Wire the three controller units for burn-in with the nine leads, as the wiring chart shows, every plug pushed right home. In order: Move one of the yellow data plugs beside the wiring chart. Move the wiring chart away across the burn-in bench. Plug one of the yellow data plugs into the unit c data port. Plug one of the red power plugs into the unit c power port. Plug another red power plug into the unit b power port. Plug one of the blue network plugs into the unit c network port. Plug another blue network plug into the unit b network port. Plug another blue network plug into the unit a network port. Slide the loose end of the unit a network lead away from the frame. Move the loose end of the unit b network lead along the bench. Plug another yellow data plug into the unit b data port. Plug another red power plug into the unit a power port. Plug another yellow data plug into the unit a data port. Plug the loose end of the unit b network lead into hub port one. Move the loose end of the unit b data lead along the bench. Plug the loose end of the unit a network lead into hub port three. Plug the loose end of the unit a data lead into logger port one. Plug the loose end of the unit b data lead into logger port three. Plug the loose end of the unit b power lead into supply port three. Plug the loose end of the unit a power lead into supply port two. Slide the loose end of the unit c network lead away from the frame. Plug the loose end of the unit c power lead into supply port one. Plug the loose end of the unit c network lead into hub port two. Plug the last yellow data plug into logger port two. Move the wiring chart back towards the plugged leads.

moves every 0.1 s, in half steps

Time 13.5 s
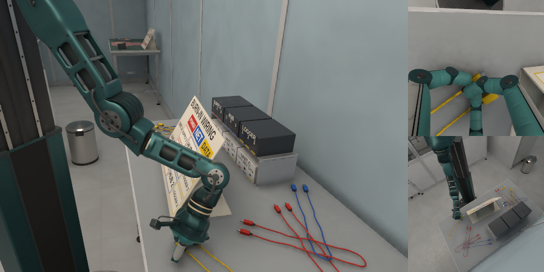C525 R488650389472592528527480594013t500484636i492495626m483510637e453562401

R472466506501508497500
R464460512503518496500t500513492i498499500m517490488
R463470520504528495500
R464484526506534494500
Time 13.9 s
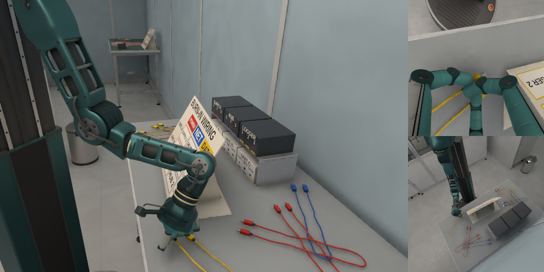C525 R481644392480592533540477589014t500485637i490494626m482510638e439568403

R468492528506536494500
R470494529506536494500t500510493i502501502m516491489
R470494529506538494500t500507496i505503505m512493493
R468496537507538492500t500505497i506504506m510494494
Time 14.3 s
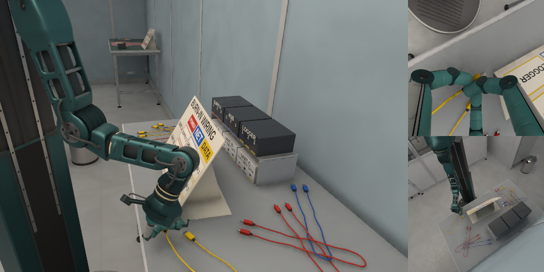C525 R475642399494591541561471574013t500485637i492495628m483510638e428571405

R468498546507536492500t500505496
R467498558508536494500t500506495
R469500566511536494500i502501501
R470500572511534494500m510494493
